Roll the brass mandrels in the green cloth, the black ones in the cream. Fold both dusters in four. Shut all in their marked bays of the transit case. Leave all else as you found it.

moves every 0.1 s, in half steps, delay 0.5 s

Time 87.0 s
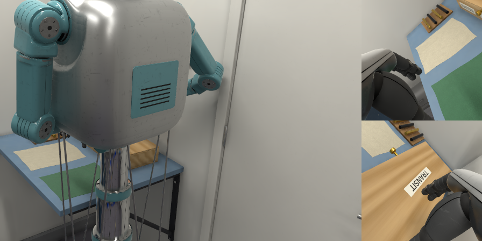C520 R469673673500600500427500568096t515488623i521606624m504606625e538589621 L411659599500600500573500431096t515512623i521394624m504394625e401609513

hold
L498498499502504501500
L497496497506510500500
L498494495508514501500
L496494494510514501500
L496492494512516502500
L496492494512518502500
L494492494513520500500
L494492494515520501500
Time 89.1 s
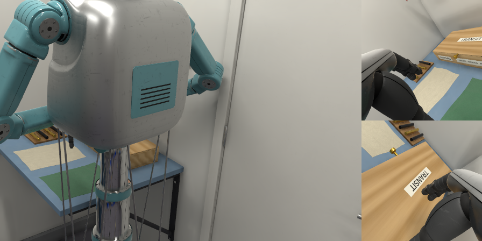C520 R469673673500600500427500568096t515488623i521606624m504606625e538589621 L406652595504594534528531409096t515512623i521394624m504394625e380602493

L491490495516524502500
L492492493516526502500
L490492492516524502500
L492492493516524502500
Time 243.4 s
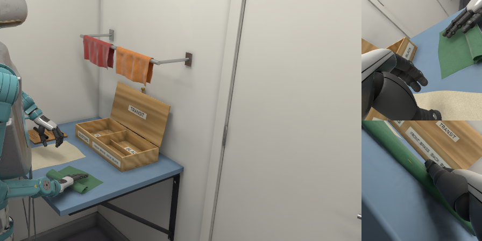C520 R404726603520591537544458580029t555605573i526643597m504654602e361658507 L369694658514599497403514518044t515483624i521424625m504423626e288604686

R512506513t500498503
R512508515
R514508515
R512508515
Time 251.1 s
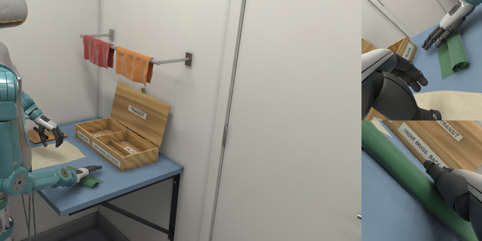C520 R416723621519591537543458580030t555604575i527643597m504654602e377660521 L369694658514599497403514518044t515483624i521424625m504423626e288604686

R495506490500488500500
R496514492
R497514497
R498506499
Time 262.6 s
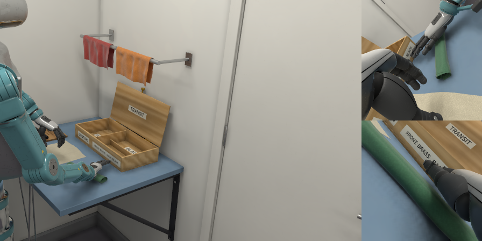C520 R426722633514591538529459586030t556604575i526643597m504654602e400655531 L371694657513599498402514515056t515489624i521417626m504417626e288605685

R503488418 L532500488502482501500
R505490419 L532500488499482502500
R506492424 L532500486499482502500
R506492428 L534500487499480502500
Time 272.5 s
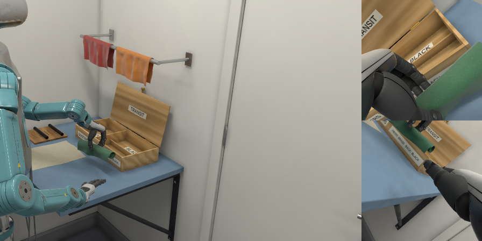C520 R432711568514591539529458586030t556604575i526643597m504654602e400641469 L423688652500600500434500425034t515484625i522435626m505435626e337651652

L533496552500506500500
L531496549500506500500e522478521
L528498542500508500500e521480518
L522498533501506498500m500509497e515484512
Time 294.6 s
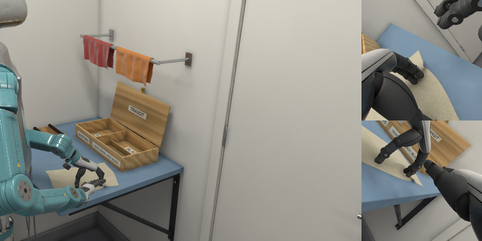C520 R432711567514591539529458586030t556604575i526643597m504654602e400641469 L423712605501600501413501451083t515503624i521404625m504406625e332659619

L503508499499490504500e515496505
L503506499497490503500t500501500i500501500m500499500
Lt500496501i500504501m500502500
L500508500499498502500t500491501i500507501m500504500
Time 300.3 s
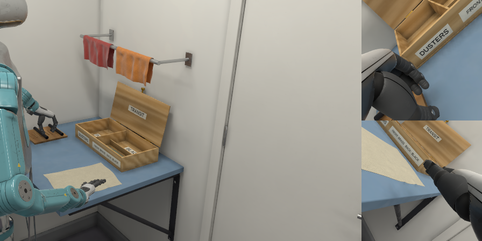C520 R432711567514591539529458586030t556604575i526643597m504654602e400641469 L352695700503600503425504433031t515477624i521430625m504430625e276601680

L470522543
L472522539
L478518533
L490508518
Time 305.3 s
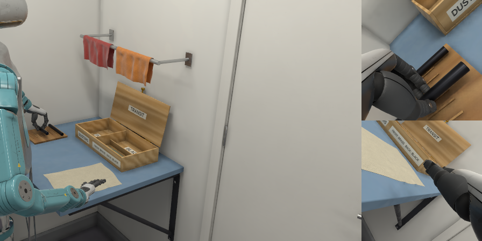C520 R432711567514591539529458586030t556604575i526643597m504654602e400641469 L335703724503600503426504433012t515467624i520441625m504441625e276603679

L521480469
L527476459
L529476455
L530478451
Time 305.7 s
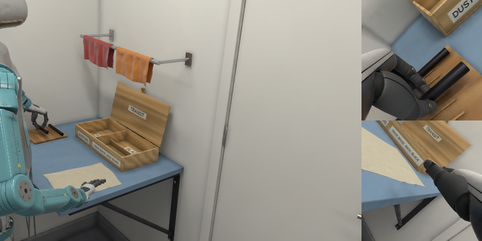C520 R432711568514591539529458586030t556604575i526643597m504654602e400641469 L335702724503600503426504433012t515467624i520441625m504441625e276602679

L533480448e494502494
L534488444e499510496
L538494439500502500500e501516496
L540498435500504500500e505522498
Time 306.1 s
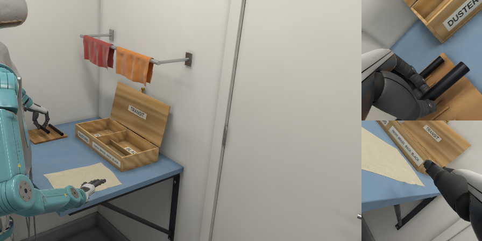C520 R432711568514591539529458586030t556604575i526643597m504654602e400641469 L338699719503600503426504433012t515467624i520441625m504441625e274600678

L538498433500504500500t502472489e506526496
L540500429500504500500e507536492
L541500425499506497500e508542488
L542500424e508548484
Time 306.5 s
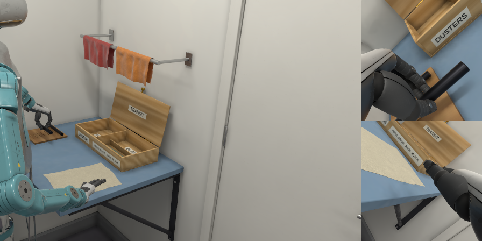C520 R432711567514591539529458586030t556604575i526643597m504654602e400640469 L345695708503600503426504433012t515467624i520441625m504441625e273601677

L542498422500504500500
L545498420500504500500
L545498420498504499500
L544500418498506499500
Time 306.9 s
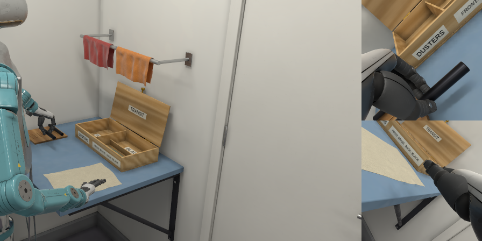C520 R432711568514591539529458586030t556604575i526643597m504654602e400641469 L354695693503600504425504435012t515467624i520441625m504441625e274607675

L544500418
L544500418500504500500
L543500420500504500500
L545500420500506500500e542558453
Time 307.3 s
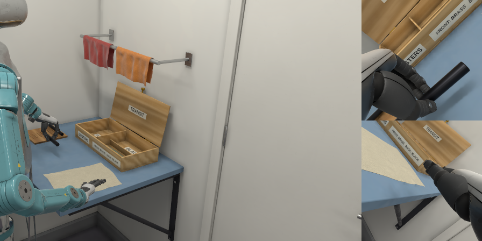C520 R432711568514591539529458586030t556604575i526643597m504654602e400641469 L363696676503600503423505437012t515467624i520441625m504441625e276620670

L544500422e544552454
L541500425498504499500e544548452
L541500425498504499500e543544449
L543504426e547540444
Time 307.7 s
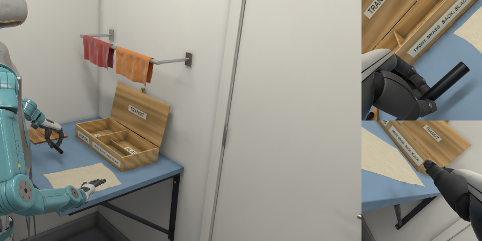C520 R432711568514591539529458586030t556604575i526643597m504654602e400641469 L373696658503600503421504439012t515467624i519441625m504441625e282636660

L543506426500502500500e550536441
L544512424e550532441
L543518426e548528441
L540522434e544520448
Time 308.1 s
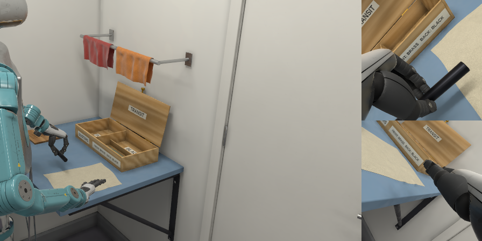C520 R432711568514591539529458586030t556604575i526643597m504654602e400641469 L383696642503600503419504442012t515467624i519441625m504441625e291648650

L533524444e537512456
L525526460t501473489e526506469
L513530475e515504482
L506536489e507502492
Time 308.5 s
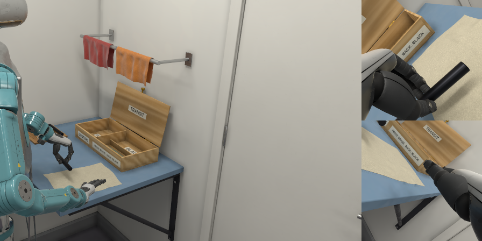C520 R432711568514591539529458586030t556604575i526643597m504654602e400641469 L392698625503600503418504443012t515467624i519441625m504441625e302656637

L501538496e503502497
L501524498
hold
hold
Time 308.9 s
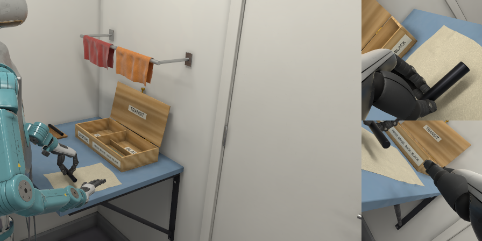C520 R432711567514591539529458586030t556604575i526643597m504654602e400640469 L400704613503600503418504443012t515467624i519441625m504441625e310659627

hold
L499502502
L500504500
L500504500
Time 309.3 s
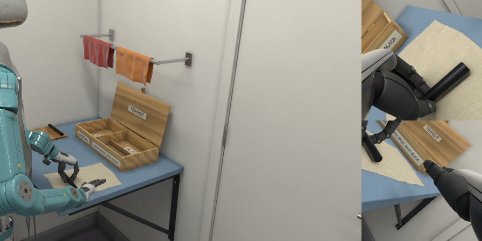C520 R432711568514591539529458586030t556604575i526643597m504654602e400641469 L400711612503600503418504443012t515467624i519441625m504441625e311659626

hold
L500502500t504471488
hold
hold
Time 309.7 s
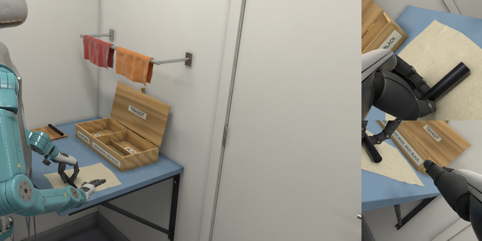C520 R432711567514591539529458586030t556604575i526643597m504654602e400641469 L400712612503600502418504443012t515467624i519441625m504441625e311659626

hold
hold
L500498500
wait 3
L500500500t503473489i500517493m500509496
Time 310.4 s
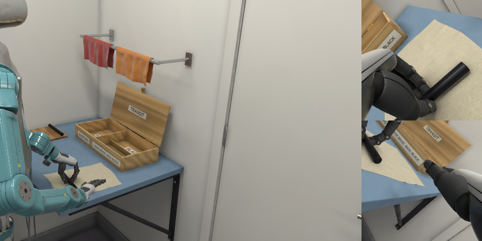C520 R432711567514591539529458586030t556604575i526643597m504654602e400641469 L401712612504600502418504443011t515467624i519441625m504441625e311659626

Lt501483494i501509497m500504498
Lt500497499i501499500m500497500
Lt500505500i501494500m500494500
Lt500506500i501494500m500494500
Lt500506500i501495500m500495500
Lt500503500i501497500m500498500
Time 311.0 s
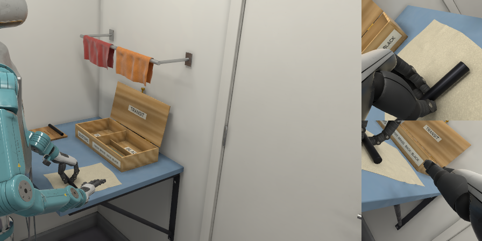C520 R432711567514591539529458586030t556604575i526643597m504654602e400641469 L401712612503600502418504443012t515467624i519441625m504441625e311659626

Li500499500
Lt500499500i500501500m500501500
hold
hold
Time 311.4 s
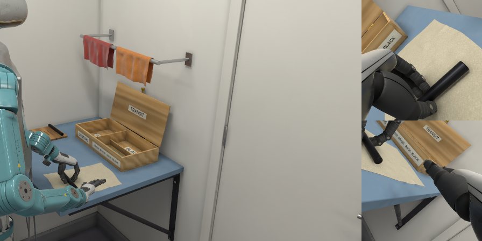C520 R432711567514591539529458586030t556604575i526643597m504654602e400641469 L401712612504600502418504443020t515470624i521436625m504435625e311659626

hold
L500480500
L499462502
L496460505
L494464511
L487468525
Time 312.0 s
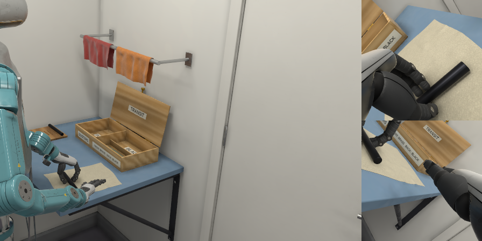C520 R432711567514591539529458586030t556604575i526643597m504654602e400641469 L401712612504600502418504443023t515472624i521434625m504434625e311659626

L479472541
L471476560
L466478573e462480561
L464484578e460474566
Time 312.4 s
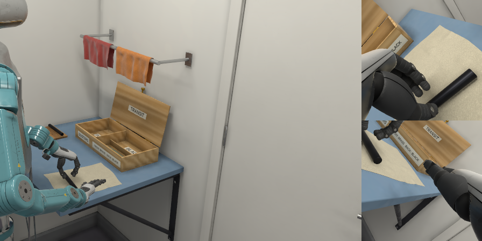C520 R432711567514591539529458586030t556604575i526643597m504654602e400641469 L400705612504600502418504443023t515472624i521434625m504434625e310659626

L466490579e458470564
L466494577500498500500e460468558
L469496576
L470498579500496500500
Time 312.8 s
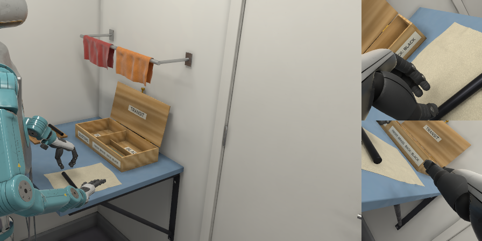C520 R432711567514591539529458586030t556604575i526643597m504654602e400641469 L395699623504600502418504443023t515472624i521434625m504434625e305658632

L471498583
L469500582502496501500
L470500585502496501500
L471498587500496500500e475446553
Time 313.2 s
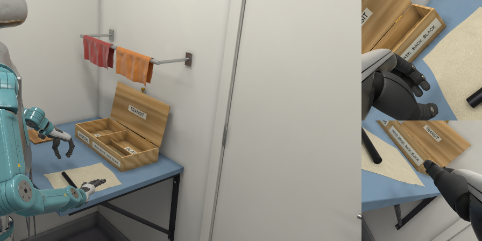C520 R432711568514591539529458586030t556604575i526643597m504654602e400641469 L387697640504600502418504443023t515472624i521434625m504434625e296651646

L471498587500496500500e478444552
L471498587500496500500e480444544
L471498587500496500500e484446539
L471498587500496500500e487446536
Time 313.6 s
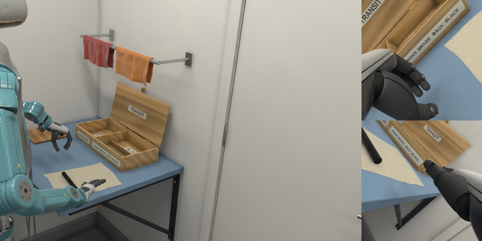C520 R432711568514591539529458586030t556604575i526643597m504654602e400641469 L381696658504600503420504441023t515472624i521434625m504434625e289643657

L471500587500496500500e491448533
L472500586502496501500e494452530
L471500583502496501500e497454527
L471498581500496500500
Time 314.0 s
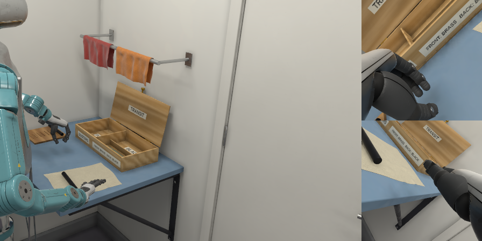C520 R432711567514591539529458586030t556604575i526643597m504654602e400641469 L374696677504600502421504438023t515472624i521434625m504434625e283631668

L473498577500496500500
L473500575500496500500
L472500573500496500500
L472500568
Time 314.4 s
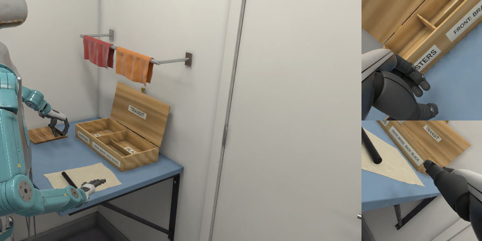C520 R432711568514591539529458586030t556604575i526643597m504654602e400641469 L368696695503600503423504436023t515472624i521434625m504434625e281619675

L473502565502498501500
L474510561
L474518557
L475520553
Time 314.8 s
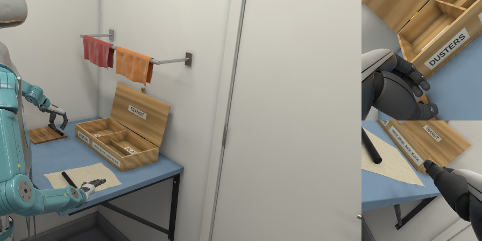C520 R432711567514591539529458586030t556604575i526643597m504654602e400641469 L362696712503600502425504434023t515472624i521434625m504434625e282611680

L476522549
L478522543500500500500
L483520536
L489510524
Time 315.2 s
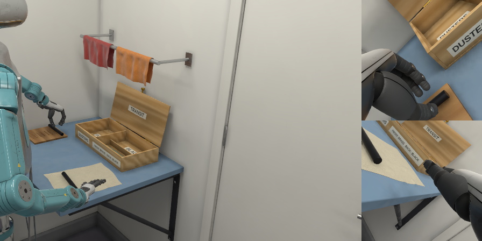C520 R432711567514591539529458586030t556604575i526643597m504654602e400641469 L356697726503600503426504433023t515472624i521434625m504434625e284606683

hold
hold
hold
L500510500
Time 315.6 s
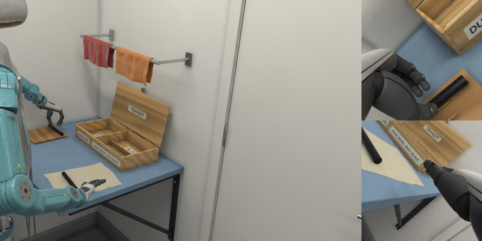C520 R432711567514591539529458586030t556604575i526643597m504654602e400641469 L351702736503600503426504433023t515472624i521434625m504434625e289607685

L502518501
L502524501
L501524503
L501522503
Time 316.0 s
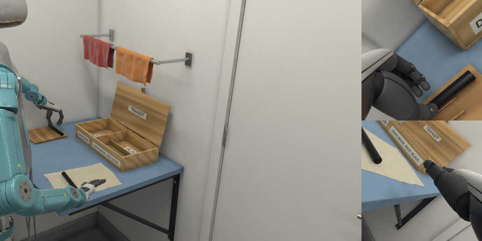C520 R432711567514591539529458586030t556604575i526643597m504654602e400641469 L350702738503600503426505433023t515472624i521434625m504434625e291607686

L502520501
L499512502
L499504502
hold
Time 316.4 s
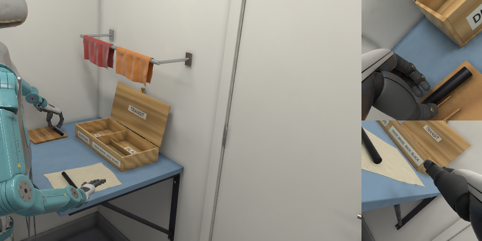C520 R432711567514591539529458586030t556604575i526643597m504654602e400641469 L350706738503600503426504433023t515472624i521434625m504434625e292609686

hold
Lt499496500i500505500m500505500
hold
Lt500496500m500505500
